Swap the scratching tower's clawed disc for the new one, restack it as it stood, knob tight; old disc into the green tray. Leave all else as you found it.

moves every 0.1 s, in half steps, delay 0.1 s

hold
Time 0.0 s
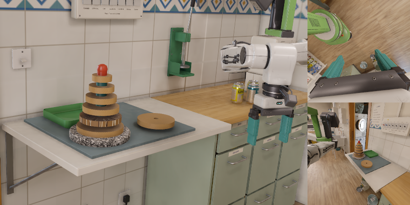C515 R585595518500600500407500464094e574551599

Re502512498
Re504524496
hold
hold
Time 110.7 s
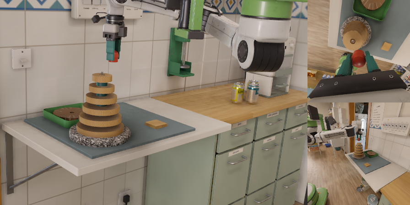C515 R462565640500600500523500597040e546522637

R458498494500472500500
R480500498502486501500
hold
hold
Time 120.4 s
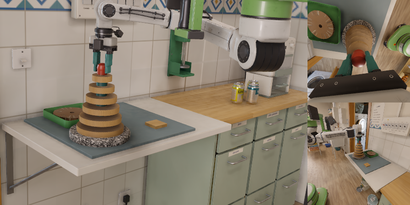C515 R456578639499600499580500440040e542527636

R502500501499612498500e499488498
R502500501499612498500
R502500499499612498500e499490498
R502500499499612498500
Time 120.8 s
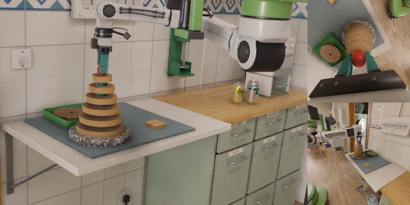C515 R456578639499600500511500401040e543524635

R502500499496612499500e501486498
R502500499496612499500
R502500499496612499500
R502500499496610499500e501488498
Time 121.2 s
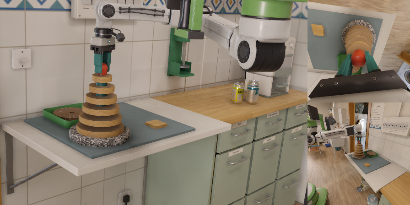C515 R456578639500600500435500424040e542522635

R502500499498610501500
R502500499498612501500e502484499
R501500498498612501500
R501500498498612501500e502488499
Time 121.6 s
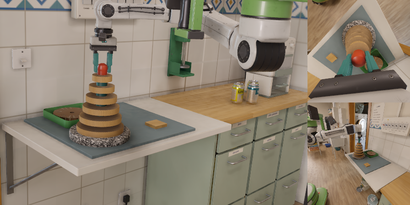C515 R456578639500600500400500494040e542519634

R501500498498612501500
R501500498500612500510e499482496
R501500498500612500509
R501500498500604500500e502480494
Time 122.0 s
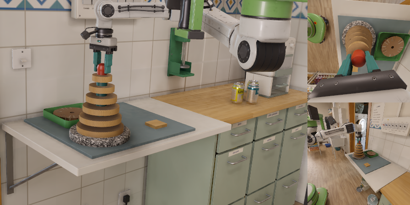C515 R456578639500600500427500569040e542516633

R501500498500566500500
hold
R502498501500504500500
hold
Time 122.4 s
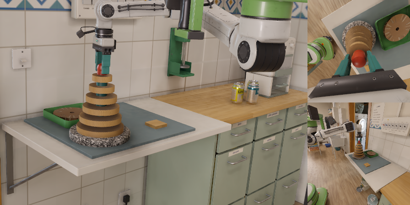C515 R456579639500600500450500587049e542514633

hold
R500500500
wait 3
R500500500500454500500
R500500500500410500500e501514504
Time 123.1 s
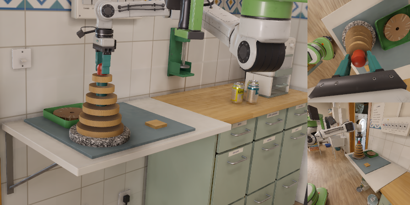C515 R456579639500600500440500580049e542515633

R500498500499390502500
R501498498499390502500e501514504
R501500498500388500500
R498498499502388501500
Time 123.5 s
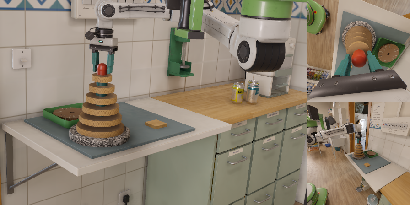C515 R456578639500600499401500513049e543518634

R500500500502388501500e499516504
R502500501500390500500
R500498500500390500500e498510501
R500500500499388502500
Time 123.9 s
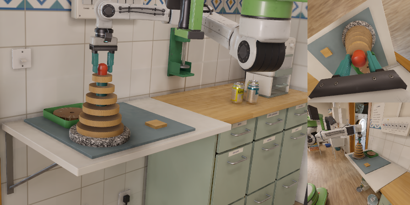C515 R456578639500600499422499437049e542522635

R501500498501388502500e503508503
R501500498502388501500
R500498500500388500500
R500500500500388500500e496510501
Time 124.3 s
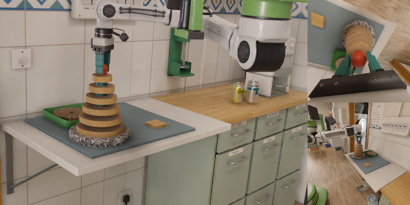C515 R456578639500600499493499400049e542525635

R500500500502390501500
R501498498502390501500e502506501
R500500500500388500500
R500500500500388500500e500508500
